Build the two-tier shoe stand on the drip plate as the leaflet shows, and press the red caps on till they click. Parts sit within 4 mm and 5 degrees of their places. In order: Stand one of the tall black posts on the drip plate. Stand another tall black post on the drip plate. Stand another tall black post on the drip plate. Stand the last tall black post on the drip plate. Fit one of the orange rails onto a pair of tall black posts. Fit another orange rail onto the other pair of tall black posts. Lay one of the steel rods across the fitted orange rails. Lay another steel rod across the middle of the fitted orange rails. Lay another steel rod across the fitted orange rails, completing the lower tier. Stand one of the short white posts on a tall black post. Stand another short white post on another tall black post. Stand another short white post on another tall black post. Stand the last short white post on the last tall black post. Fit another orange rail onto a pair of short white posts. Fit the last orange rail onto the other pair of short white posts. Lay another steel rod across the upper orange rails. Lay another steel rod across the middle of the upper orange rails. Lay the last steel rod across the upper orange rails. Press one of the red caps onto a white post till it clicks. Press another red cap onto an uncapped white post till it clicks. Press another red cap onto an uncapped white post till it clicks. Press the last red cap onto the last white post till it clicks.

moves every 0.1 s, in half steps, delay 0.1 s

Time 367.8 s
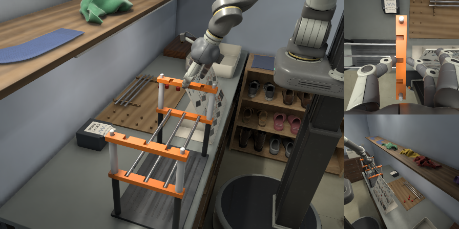C533 R519619490465593513536501593024t500475675i530595676m500522678r470600675e617492500

R504486498t500496500m500504500
R510474498t500493500i500514492m500507500r500512493
R514464496t500495500i500517491m500506500r500514491
R515460495i500517490r500513491
R511472495t500498500i500515490r500510492
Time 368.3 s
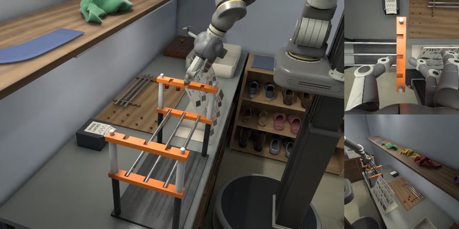C533 R522612489465593513535501594038t500468675i530610668m500530678r470612667e621489505

R504488498i500513490r500512490
Ri500510492r500510492
Ri500506495
hold
Rr500501499
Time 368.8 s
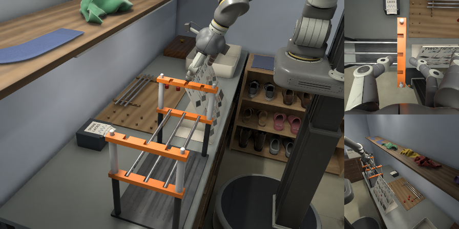C533 R522610488465593513536501593040t500467676i530625657m500530678r470624657e622489506

hold
Rt500491504i500495504m500509503r500496504
Rt500472506i500485511m500525504r500485511
Rt500453504i500474518m500547503r500474518
Rt500449498i500472517m500549498r500471517
Ri500479511m500532496
Rt500479494m500518495r500489505
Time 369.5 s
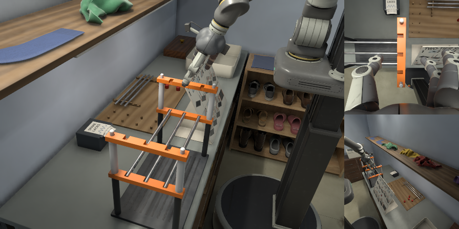C533 R522611488465593513536501593135t500421681i530598675m500579682r470598675e622489506

hold
hold
R496498517498504501500t500502498i500495500m500496499r500495500
R493500534496510502500t500511499i500488500m500488500r500487500
R487502549493514503500i500488500m500488500
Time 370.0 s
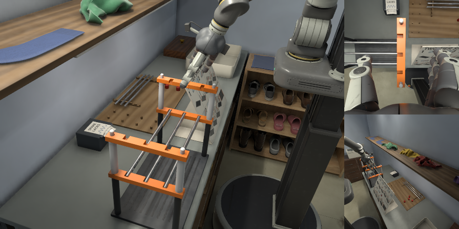C533 R522610491465593513538501593152t500411676i530587678m500587678r470588678e622488508

R484502557492516506500t500510500i500489500m500488500r500489500
R482502565492518506500t500508500i500489500m500489500r500489500
R482504565493518503500t500507500i500489500m500489500r500489500
R482506565493520503500t500506500i500489500m500489500r500489500
R480508563493520503500t500507500i500489500m500488500r500489500
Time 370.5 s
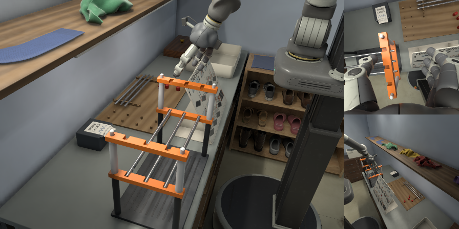C533 R517611507463592512552510585119t500425677i530569678m500568678r470569678e620488512

R479510562493518503500t500507500i500489500m500488500r500489500
R476514561493518503500t500508499i500488500m500488500r500489500
R476518559493518503500t500509499i500488500m500488500r500489500
R475520557493518505500t500510499i500488500m500488500r500488500
R475522557493518505500t500510500i500488500m500488500r500488500
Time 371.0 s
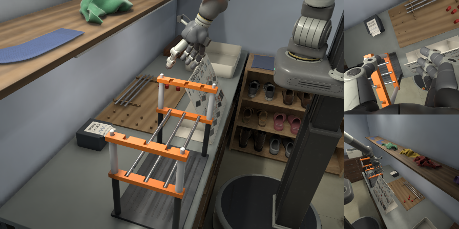C533 R511615524462592512566518573091t500435676i530552678m500550678r470553678e612489513

R477524556493518503500t500511500i500488500m500488500r500488500
R475526557493518503500t500511500i500488500m500488500r500488500
R474526555493518503500t500510500i500488500m500488500r500488500
R476528554493518503500t500512500i500488500m500488500r500487500
R478530554493518505500t500512500i500487500m500488500r500487500
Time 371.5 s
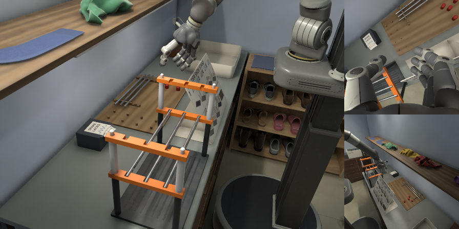C533 R504622539462592512577524559059t500449676i530534678m500532678r470535678e601493516

R478530554493518505500t500512500i500487500m500487500r500487500
R478530554493516503500t500512500i500489500m500494500r500488500
R478532554493516503500t500512500i500494500m500494500r500494500
R477534552493518503500t500512500i500496500r500496500
R479534551493518503500t500512500
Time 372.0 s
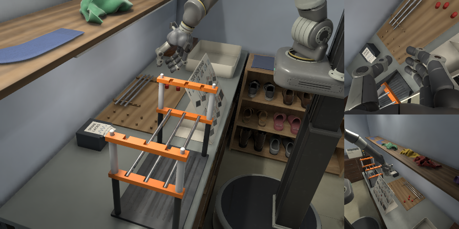C533 R497631554461591512585530544030t500466676i530519678m500520678r470519679e588498523

R479532551493516505500t500512500
R479534553493516505500t500502499i500498499m500498499r500497499
R478534554493518503500t500503500i500500499m500499500r500499500
R477534552493518503500t500503499i500499499m500499499r500499499
R478534549493516505500t500508498i500497499m500497499r500497499
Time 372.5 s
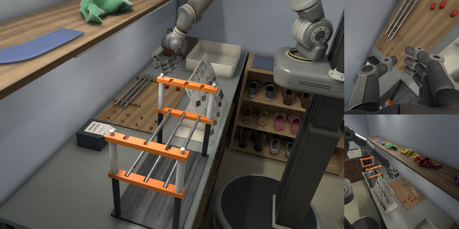C533 R491641568461591513590535527017t500476676i530517678m500517678r470517678e578505533

R479534551493516505500t500501500i500501501m500500499r500500499
R479534553493518503500t500503499i500498500m500498500r500498500
R477534552493518503500t500500501i500502501m500502501r500502501
R476536550493516505500t500502499i500499499m500499500r500499500
R478536549493516505500t500507498i500497499m500497499r500497499
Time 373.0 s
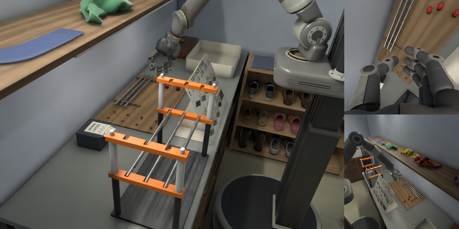C533 R485651582460591513592539509012t500480675i530516678m500516678r470516678e569514545

R479534551493516503500t500500501i500501500m500501500r500501500
R478534549495516502500e476538539
R476536550495516502500m500503501r500503501e478540538
R476538550493516503500e475544533
R475538548493516503500e475546528
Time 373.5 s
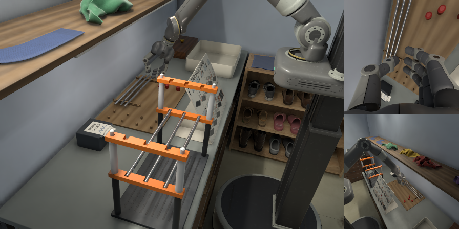C533 R478661596460591514591541493012t500481676i530517678m500517678r470516678e562526554

R474538546495516502500
R475538544494514501500
R474540544494514501500
R473542543493512499500
R472544536495510498500
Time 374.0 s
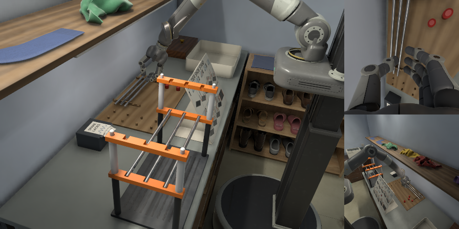C533 R471672608461591513588541477013t500481676i530517678m500517678r470517678e554541559

R473546529495508498500
R482542519497506499500
R490534511
R495522504500500500500
R498512501
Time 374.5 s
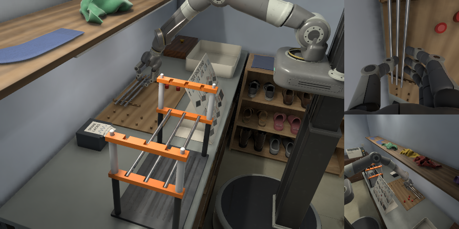C533 R466683614464593512588538471013t500481676i530517678m500517678r470517678e550554561

hold
hold
R502500499
hold
R500502500
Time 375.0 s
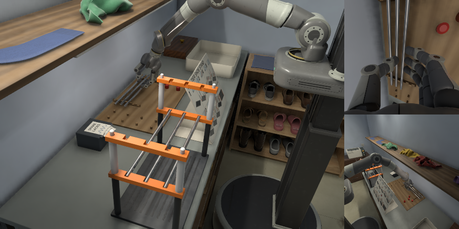C533 R466684614464593512588538471013t500481676i530517678m500517678r470517678e550555561

R498514501
R496528502
R496536500
R496534500
R496530502
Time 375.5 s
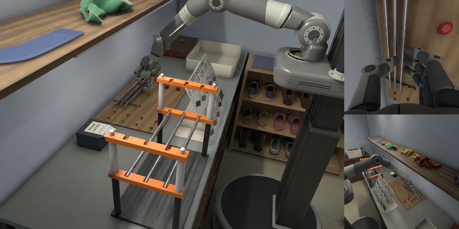C533 R465690614464593512588538471013t500481676i530517678m500517678r470517678e549561562

R495526502
R495520502
R495518502
R496516502
R498516501
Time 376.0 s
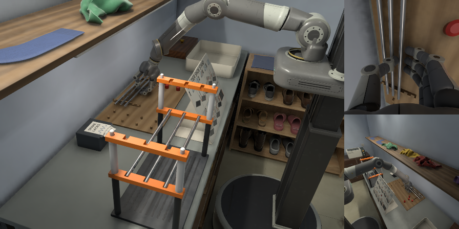C533 R464696615464593512588538471012t500481676i530517678m500516678r470516678e548567563

hold
Rt500499500r500502501
Ri500502501m500502501
Rm500503501r500503501
Ri500499501m500498501r500498501
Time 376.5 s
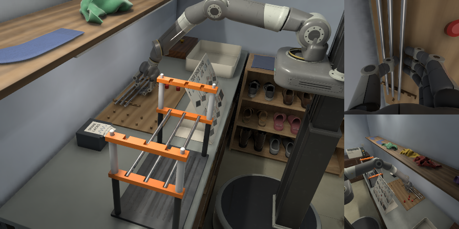C533 R464696615464593512588538471011t500481675i530516677m500516677r470515677e548567563

Ri500497501m500497501r500497501
R497514499r500497501
Ri500497501m500502501r500502501
Rt500502499i500501500m500501500r500501500
Rt500507498i500500499m500499499r500499499
Rt500510496i500498498m500496498r500496498
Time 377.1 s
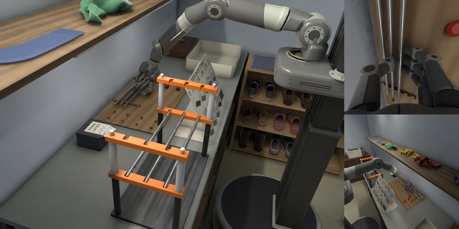C533 R464697615464592512588538471007t500482675i530513677m500513677r470513677e548567563

Rt500510497i500497499
R500510500i500496499m500496499
R500502500t500509497r500496499
R500492500
R499482498
R499470498
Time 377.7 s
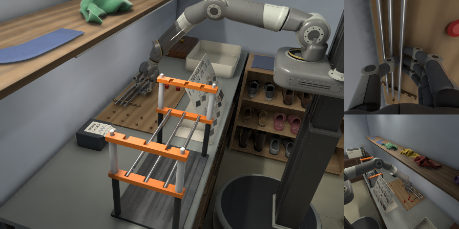C533 R463696615464593512588538471006t500483675i530513677m500513677r470513677e548566562

R500462500
R500460500
R500468500
R500476500
hold
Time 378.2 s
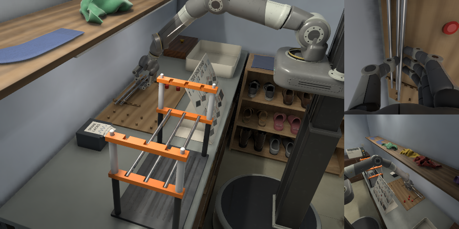C533 R463687615464593512588538471006t500483675i530513677m500513677r470513677e549559561

R500496500
hold
R500498500
hold
hold
R504488489i500495498m500494498r500494498
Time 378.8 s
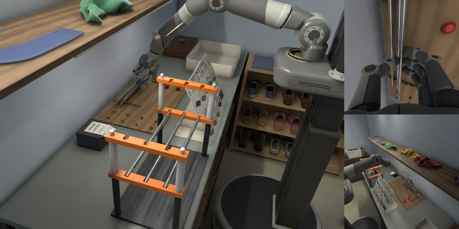C533 R463686615464593512588538471006t500483675i530513677m500513677r470513677e549558561

R507472477501500502500
R514452461501500506500
R518440446501500508500
R520428437501500508500
R523424429500500509500
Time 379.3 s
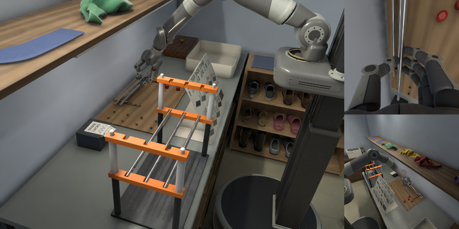C533 R467672603459590513586543472006t500483675i530513677m500513677r470512677e554540556

R522422427500498509500
R524424426500498511500
R521426423500500511500
R520428421500500511500
R517430418500498511500
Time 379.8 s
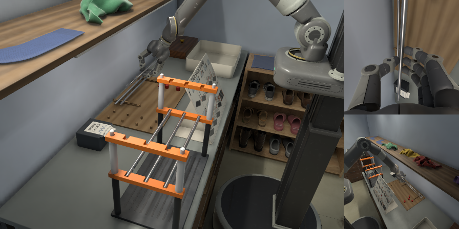C533 R473651582449585513580553472006t500483675i530513677m500513677r470512677e568517551

R516432417500498511500
R513434416500500509500
R512436412500500509500
R510438408500500511500
R509442411500500509500e541464434
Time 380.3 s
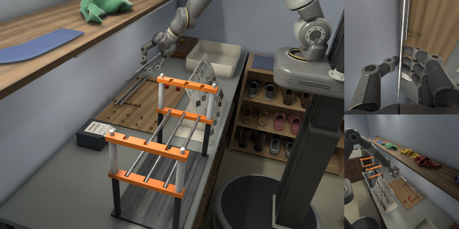C533 R476633558440579514575561473006t500483675i530513677m500513677r470512677e582503543

R509442411500500509500e539468420
R506442404501502508500e540472432
R505446408501502506500e541478445
R507446407500502504500e543480448
R508446405500502504500e540482463
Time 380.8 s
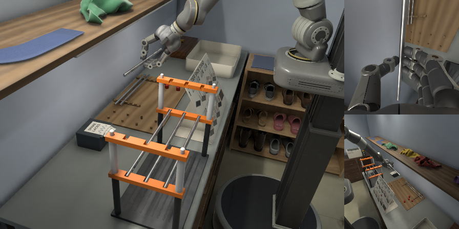C533 R478617534435575514570566473006t500483675i530513677m500513677r470512677e593495526

R510450404500502504500
R512454403500502504500
R514456402
R517462399501502502500
R518470396
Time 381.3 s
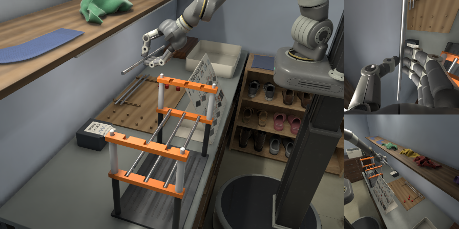C533 R482604506433573515567568472006t500483675i530513677m500513677r470512677e601492520

R521476394
R521480394502500499500
R521484394504502498500
R519486393503502497500
R516494392504500494500
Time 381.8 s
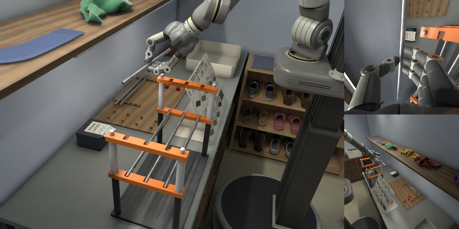C533 R488599477434573518568568472006t500483675i530513677m500513677r470512677e601494512

R514502393503500492500
R510514399503500492500
R508526409503498492500
R504540430502498495500
R501548452500500496500
